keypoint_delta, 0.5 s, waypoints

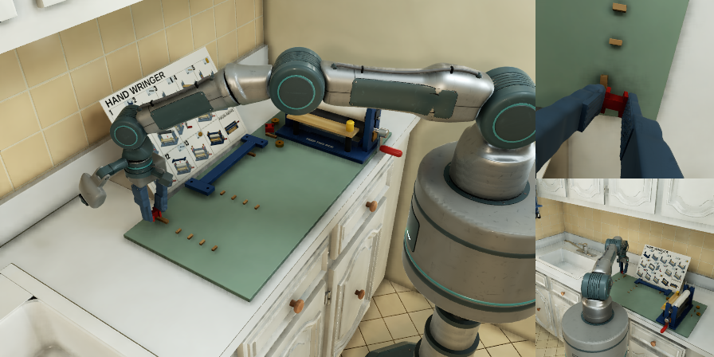R -305 798 935, -1 100 0, -66 0 -75, 25. Base. Camera 852, -1 60 80, 100 2 0

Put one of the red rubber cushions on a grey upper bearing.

R606437645504501481501501519 B500500500
